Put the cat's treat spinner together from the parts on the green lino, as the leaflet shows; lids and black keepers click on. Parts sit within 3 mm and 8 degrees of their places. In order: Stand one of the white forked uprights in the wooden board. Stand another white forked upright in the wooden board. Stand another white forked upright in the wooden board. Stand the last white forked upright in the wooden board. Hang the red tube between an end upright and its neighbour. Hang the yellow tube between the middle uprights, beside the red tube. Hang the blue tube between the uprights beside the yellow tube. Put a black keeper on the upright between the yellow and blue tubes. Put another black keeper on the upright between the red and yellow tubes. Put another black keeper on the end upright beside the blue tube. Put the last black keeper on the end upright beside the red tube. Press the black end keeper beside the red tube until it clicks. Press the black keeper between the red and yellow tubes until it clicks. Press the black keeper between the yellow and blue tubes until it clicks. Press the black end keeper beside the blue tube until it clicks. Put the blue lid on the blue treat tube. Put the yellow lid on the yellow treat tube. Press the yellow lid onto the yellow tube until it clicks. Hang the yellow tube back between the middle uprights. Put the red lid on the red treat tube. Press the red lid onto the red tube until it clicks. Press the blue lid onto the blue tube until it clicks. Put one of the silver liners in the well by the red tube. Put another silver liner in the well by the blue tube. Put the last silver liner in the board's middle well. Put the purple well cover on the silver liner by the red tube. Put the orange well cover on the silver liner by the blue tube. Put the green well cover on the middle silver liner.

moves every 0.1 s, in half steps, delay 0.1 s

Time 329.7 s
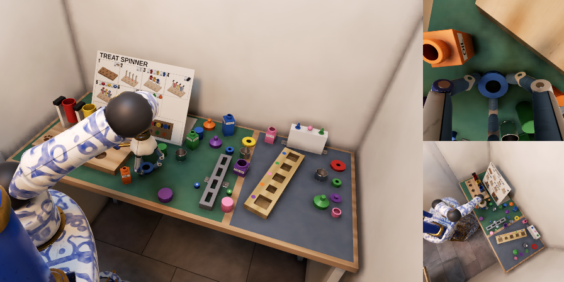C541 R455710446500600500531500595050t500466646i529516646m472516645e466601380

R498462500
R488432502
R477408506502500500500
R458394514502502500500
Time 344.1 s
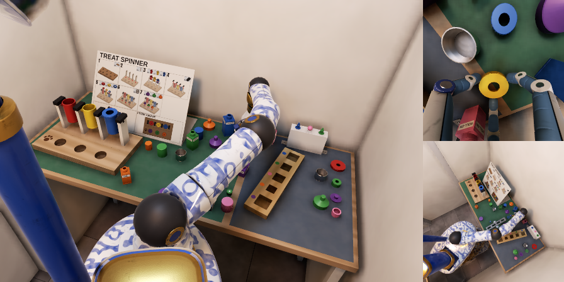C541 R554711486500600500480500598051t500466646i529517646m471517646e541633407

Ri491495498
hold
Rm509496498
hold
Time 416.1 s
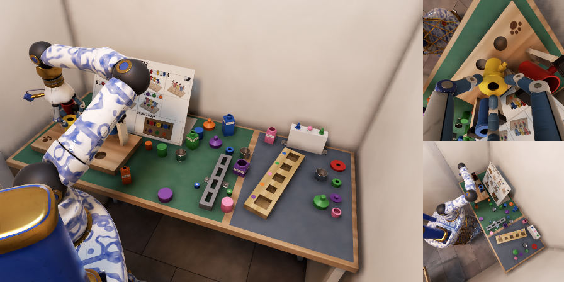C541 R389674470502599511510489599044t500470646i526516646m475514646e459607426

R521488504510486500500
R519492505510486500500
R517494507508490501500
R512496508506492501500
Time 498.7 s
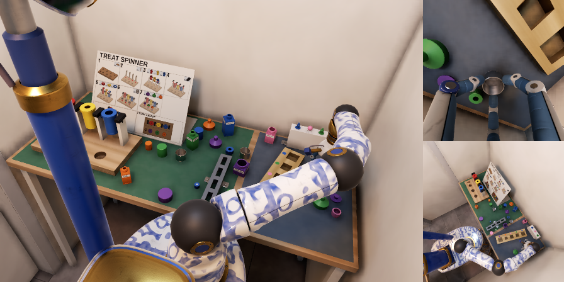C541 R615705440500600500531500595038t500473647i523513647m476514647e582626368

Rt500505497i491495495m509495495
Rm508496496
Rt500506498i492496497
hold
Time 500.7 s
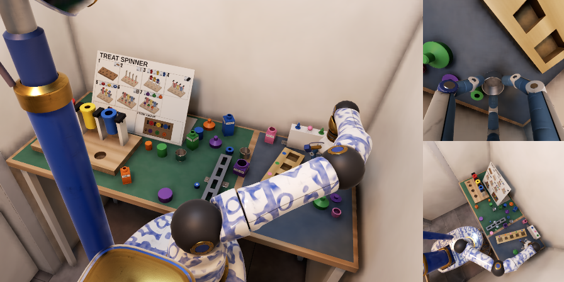C541 R612699440500600500533500594036t500473646i522512646m477513646e581621366

R396452488500514500500
R380456487498518502500
R372460486498522502500
R372462486498524502500
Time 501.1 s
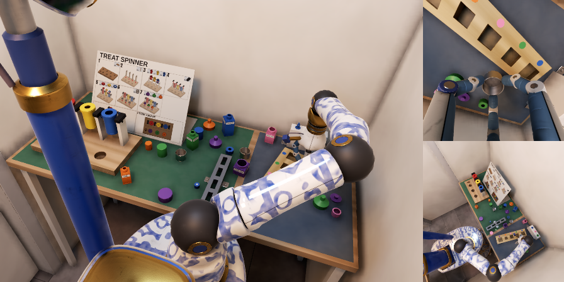C541 R588690437501600500544499590036t500473646i522512646m477513646e577607360

R372460486500526502500
R372458486501526504500
R370458486499526504500
R372460486499524504500e460450503
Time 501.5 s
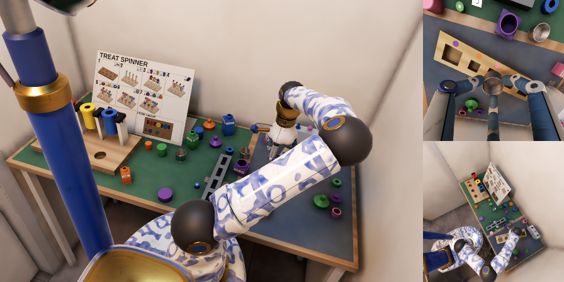C541 R562682435501600501560499580036t500473646i522512646m477513646e568593358

R374462488498522502500e458454505
R382462488500518502500
R401468489500512502500
R427476490498508502500
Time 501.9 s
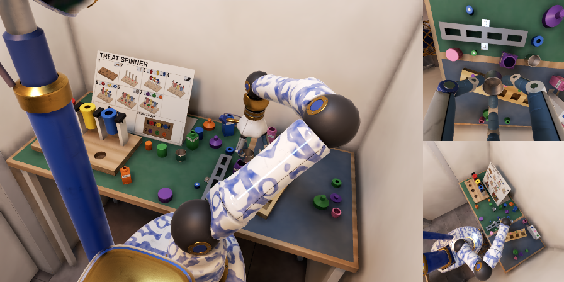C541 R541675433501600501569499572036t500473646i522512646m477513646e561585359

R459488497
hold
hold
hold
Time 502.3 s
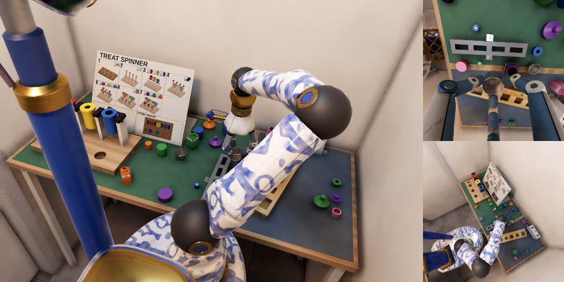C541 R534673432500600500571500570036t500473646i522512646m477513646e557582360

hold
B500501502
B501505509
B503511521
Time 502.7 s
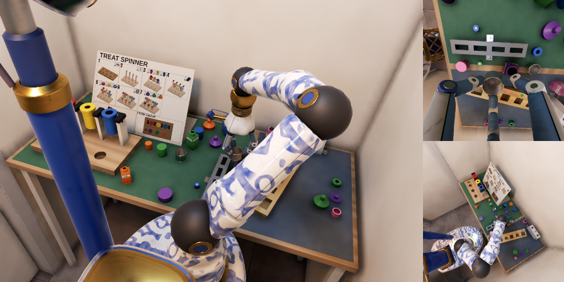C541 R533673432500600500571500571036t500473646i522512646m477513646e557582360

B505518534
B507525546
B508530557
B509535566
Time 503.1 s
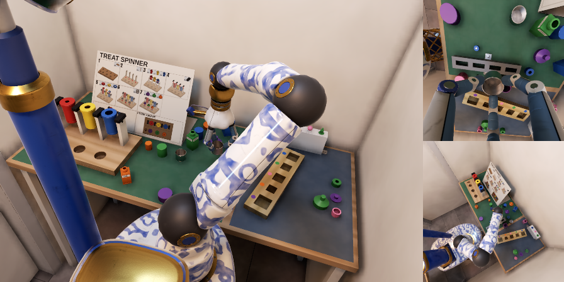C541 R511673441500600500561500579036t500473646i522512646m477513646e544582373

B509539572
B509542577
B509543580
B510543581
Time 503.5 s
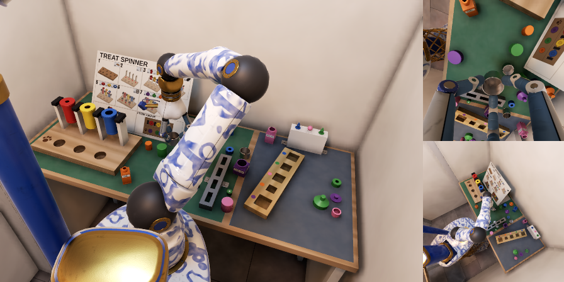C541 R471673450500600500542500591036t500473646i522512646m477513646e518582390

B510542579
B509540575
B508537569
B508533562
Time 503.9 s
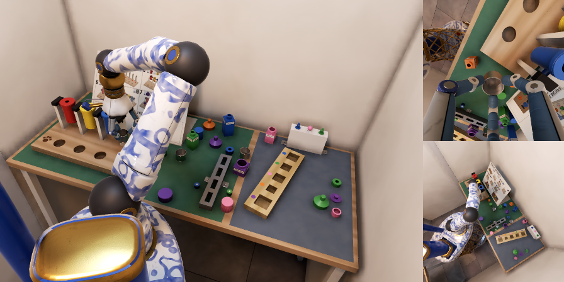C541 R430673449500600500521500598036t500473646i522512646m477513646e489582401

B507527552
B506521541
B504515528
B503509516
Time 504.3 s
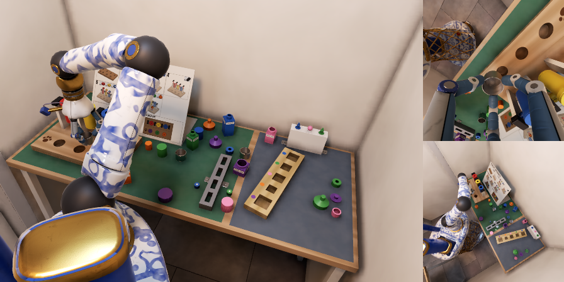C541 R408673445500600500510500600036t500473646i522512646m477513646e474582404

hold
hold
hold
hold
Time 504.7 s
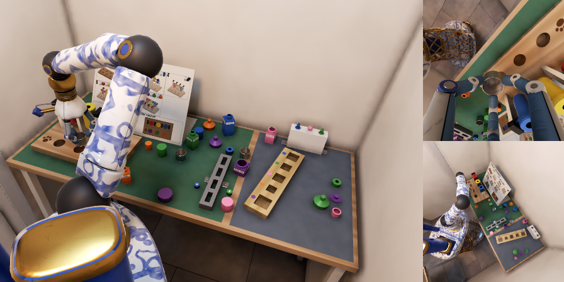C541 R405673445500600500508500600036t500473646i522512646m477513646e470582405

hold
R484508513500502500500
R464518527500506500500
R439530543500512500500
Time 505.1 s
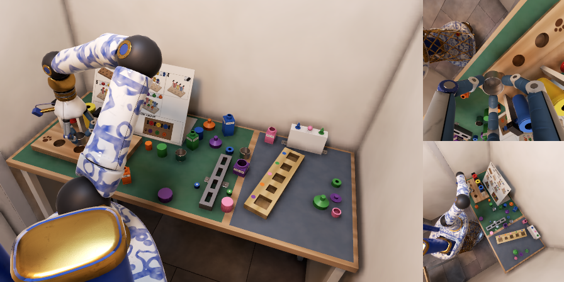C541 R403674446500600500509500600036t500473646i522512646m477513646e469582406

R424538552500516502500
R413544560502520502500
R410546565502524502500
R410546565502524502500
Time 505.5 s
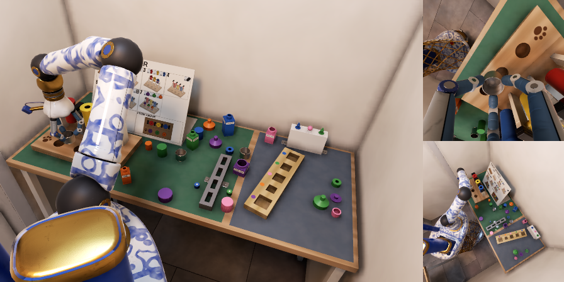C541 R385684459500600499524501597036t500473646i522512646m477513646e451593422

R415546560502520502500
R433544546502514502500
R455540532502508502500
R478526516
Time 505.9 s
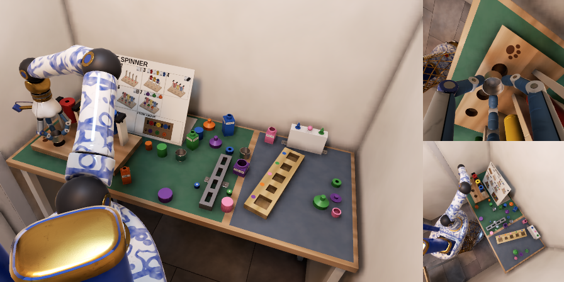C541 R372692469500600499533501594036t500473646i522512646m477513646e439602430

hold
R500502500
hold
R500500500502500500500
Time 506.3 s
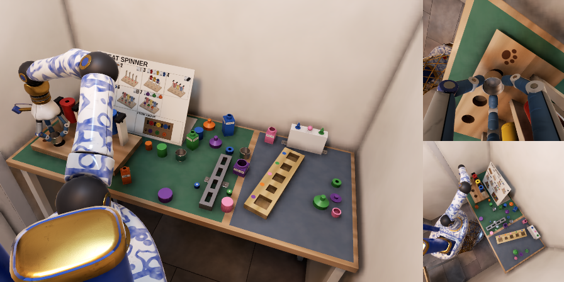C541 R370695470500600500534500594036t500473646i522512646m477513646e437605431

R500498500
hold
hold
hold
R501506506498500500500
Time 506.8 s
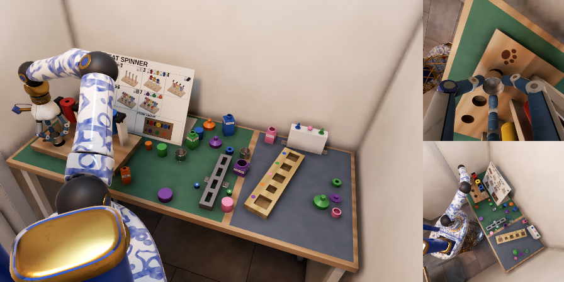C541 R370695470500600501534499594036t500473646i522512646m477513646e437605431

R504512511
R504518510498500500500
R503520506
R500520502
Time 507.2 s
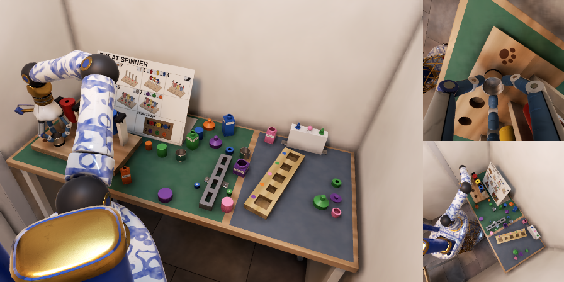C541 R371698472500600499534501594036t500473646i522512646m477513646e436607433

R500520500
hold
R500504500
hold
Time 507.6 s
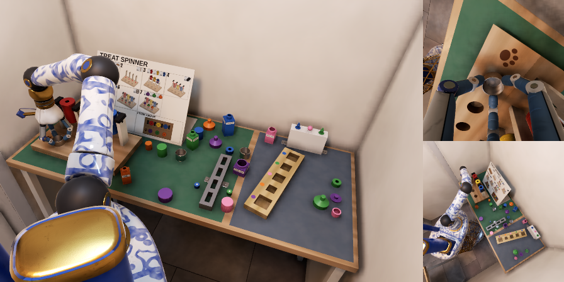C541 R371701472500600499534501594036t500473646i522512646m477513646e436609433

hold
R502504500
R502508500
R500510500
R498506500
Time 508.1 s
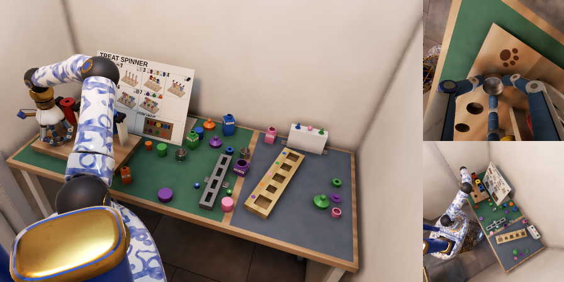C541 R371702472500600499534501594036t500473646i522512646m477513646e436609433

R500502500
Rt500505499m508496497
hold
R500500500
Rt500504499i494497498m506497498
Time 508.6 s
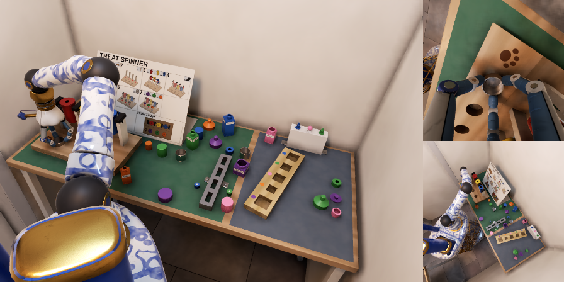C541 R371703472500600499534501594036t500473646i522512646m477513645e436610434

Rt500501499i498499499m502499499
Rt500499500i501500500m499500500
Rt500499500i501501500m499501500
Rt500498500i502501500m498501500
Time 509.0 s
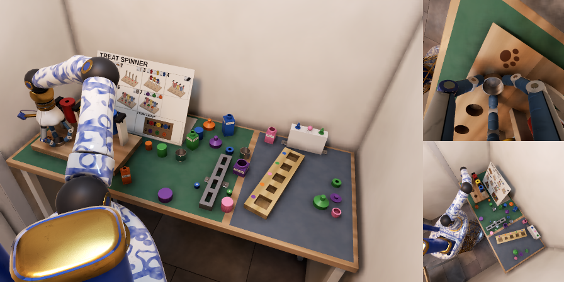C541 R371703472500600499534501594039t500472646i523513646m476513646e436610434

Rt500497500i502501500m498501500
Ri502501500m498501500
Rt500497500i504502500m498502500
hold
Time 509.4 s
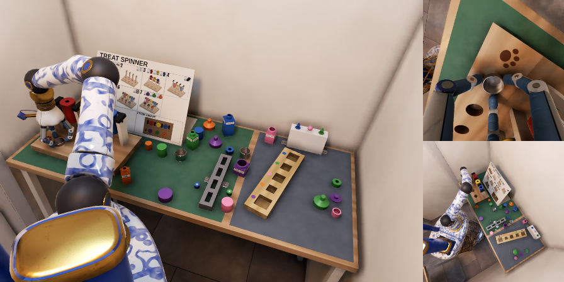C541 R371703472500600499534501594044t500469646i525514646m474515646e436610434

Rm498501501
Ri502501501m499501501
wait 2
R500486500t500497501i502501500m498501500
R504472497
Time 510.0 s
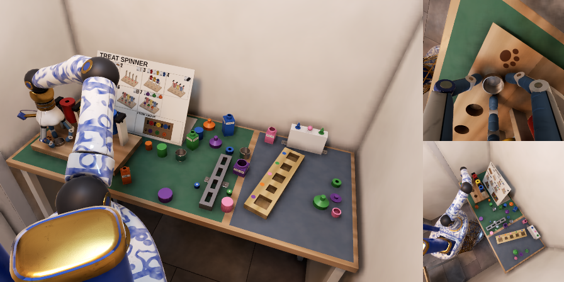C541 R371702472500600499534501594050t500467646i529516647m472516647e436609433

R525464490
R551464479500502500500t500499500
R584472467500504500500
R606480457498506498500
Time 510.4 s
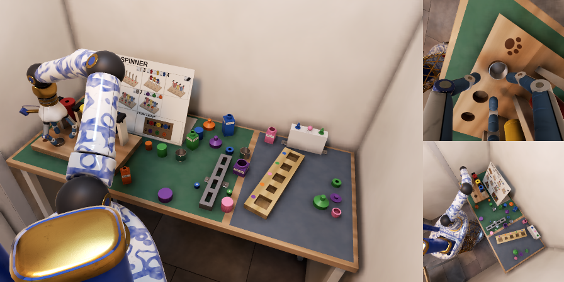C541 R378695469499600500535500594054t500465647i530517647m470517647e441604431

R620486453498508498500
R621488450498510498500
R621488450498510498500
R622488452498510498500
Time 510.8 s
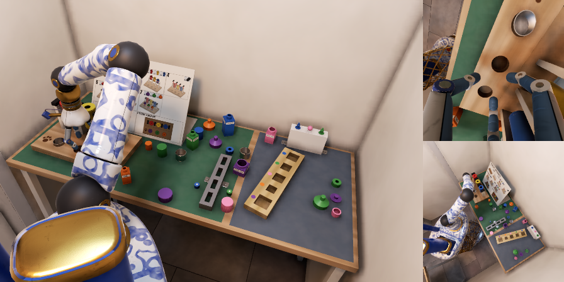C541 R402692459500600500540500591054t500465647i530517647m470517647e459593420

R623488458498510500500
R623490462498512500500
R626490468500512498500
R628490475500512498500e561484422
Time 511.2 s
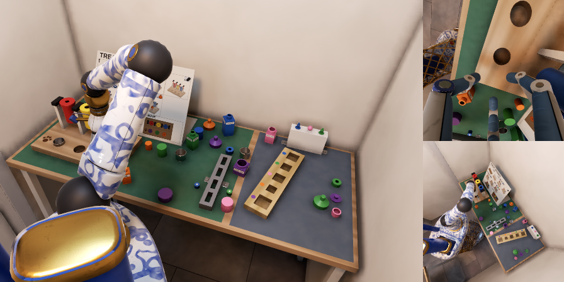C541 R427690450499600500547501588054t500465647i530517647m470517647e475584404

R629490483498512498500
R630492491498512498500
R630494497500512498500
R629494504500514498500
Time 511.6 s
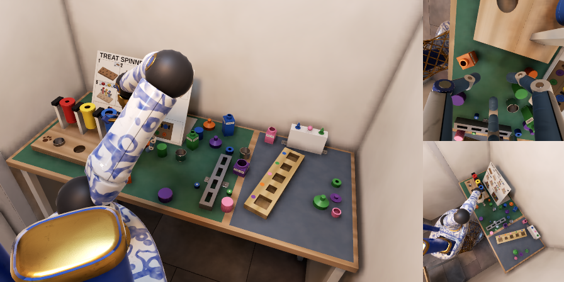C541 R457688446499600500556501583054t500465647i530517647m470517647e489582385

R630496512500514498500
R629496518500512498500
R628496522500512498500
R627496528500512498500
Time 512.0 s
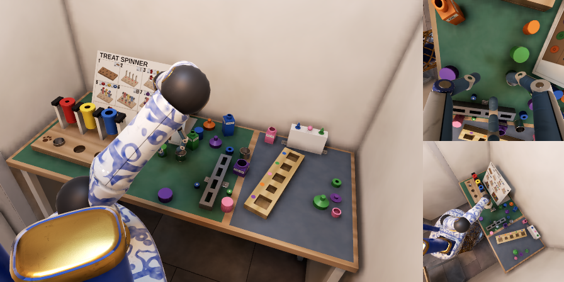C541 R484687449499600499563501578054t500465647i530517647m470517647e498587379

R626498535502512498500
R624500537502512498500
R623500539502510498500
R623500539502510498500
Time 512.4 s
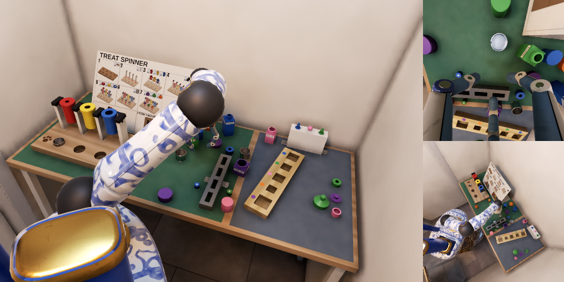C541 R510687456499600500569501572054t500465647i530517647m470517647e505595380

R625498539502510498500
R623498541502508498500
R621498542502506498500
R614502539502506498500
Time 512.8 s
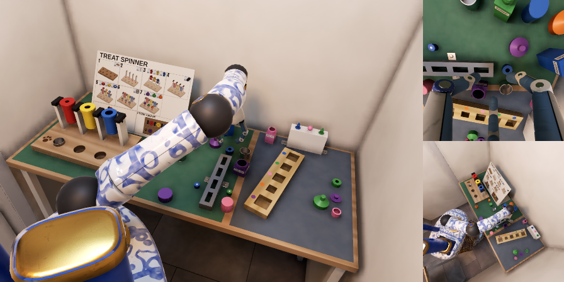C541 R532687462499600500573501568054t500465647i530517647m470517647e509604385

R586518529
R552534521499502496500
R522530512
R505514507
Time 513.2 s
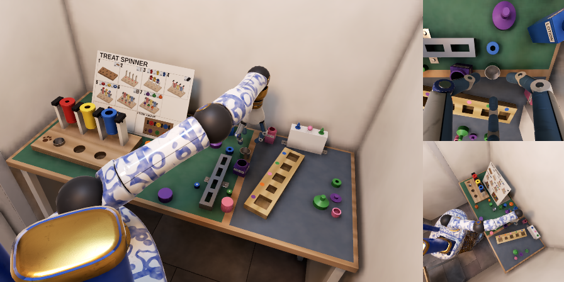C541 R548691467499600499575501566054t500465647i530517647m470517647e510618396

hold
hold
hold
R500500500
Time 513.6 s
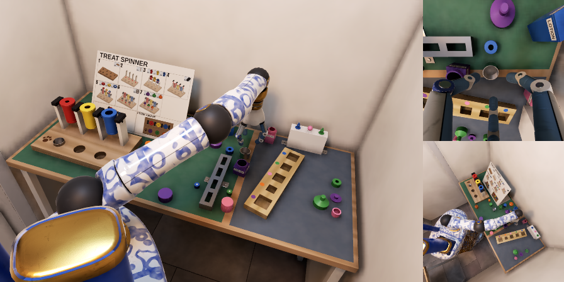C541 R549692467500600500575500566054t500465647i530517647m470517647e510619397

hold
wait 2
R497518496
R494538491
R494552491
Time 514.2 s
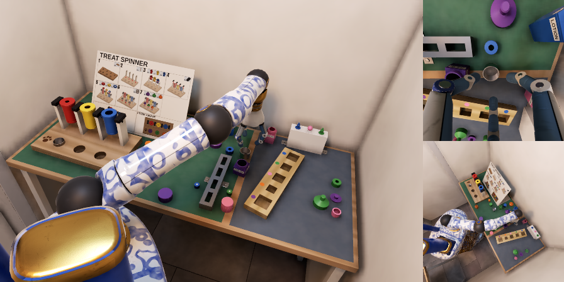C541 R548695467500600500575500566054t500465647i530517647m470517647e510619396

R495552495
R498544498
R500530498502500500500
R500514500
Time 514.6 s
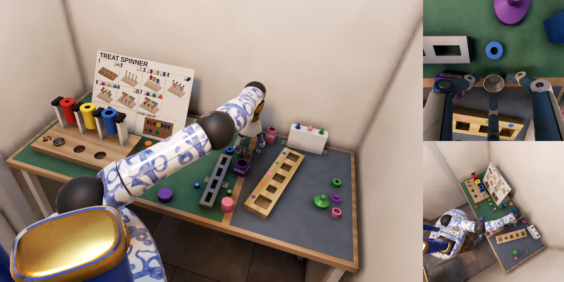C541 R547705466500600500575500566054t500465647i530517647m470517647e512623395

R500504500
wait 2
Rt500503500i497499500m503499500
Rt500509500i492496500m507496500
Rt500505500i497499500m503499500
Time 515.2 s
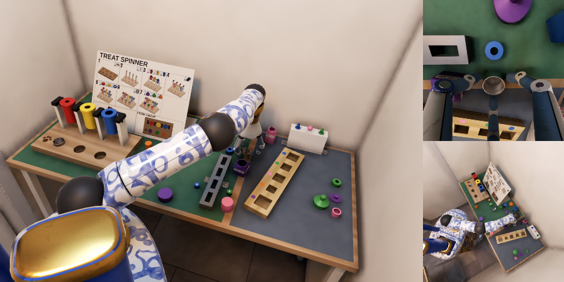C541 R548706466500600500575500566052t500466647i529517647m471517647e513623395

Rt500505498i494496498m506496498
Rt500502500i498499500m502499500
Rt500505500i496498500m504498500
Rt500503501
Rt500499500i501500500m504498500
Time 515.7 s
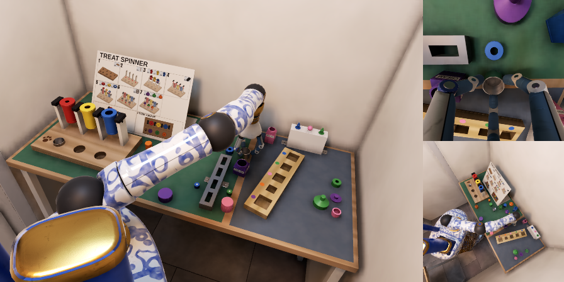C541 R547706466500600500575500566039t500473647i524514646m476514646e513623395

Rt500503499i496498499m503498499
Rt500506498i492495497m507495497
Ri492496497m505496497
hold
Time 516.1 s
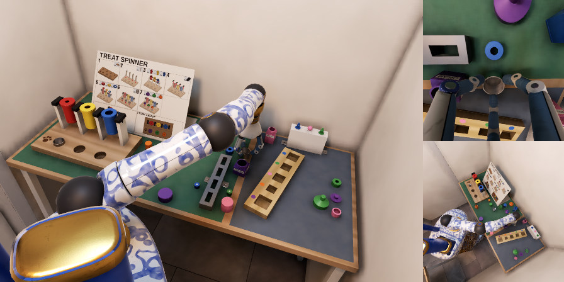C541 R548706466500600500575500566037t500474647i523513647m477513646e513623395

Rt500505498m506497498
Ri494496498
hold
R500498500
